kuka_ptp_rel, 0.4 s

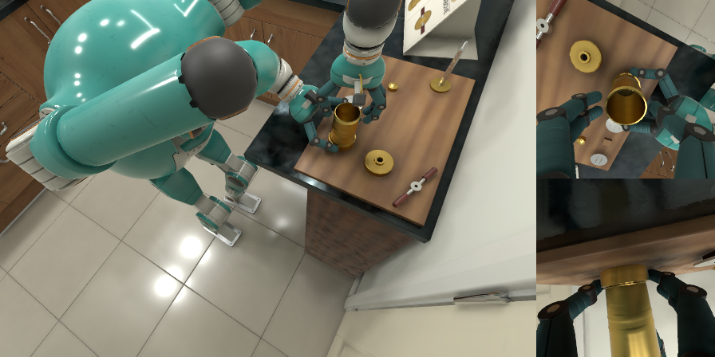R joints 149 6 -106 105 62 -88 57, 458 144 853, 84 -3 -54, 10 99 10, 65, tips 0 -38 145, 12 36 148, -12 52 147. L joints 131 70 -79 112 -70 92 -87, 461 145 935, 0 0 -100, -93 -36 0, 64, tips 0 41 145, 12 -40 146, -12 -40 146. Torso joints 345. Base. Camera 552 -244 1407, -31 33 -89, 86 50 -11

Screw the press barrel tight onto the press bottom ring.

R: GRIP(50.6)
L: PTP_REL {A1 3.77, A2 0.74, A3 -4.82, A4 0.67, A5 1.05, A6 -3.07, A7 46.39}
L: GRIP(64.0)
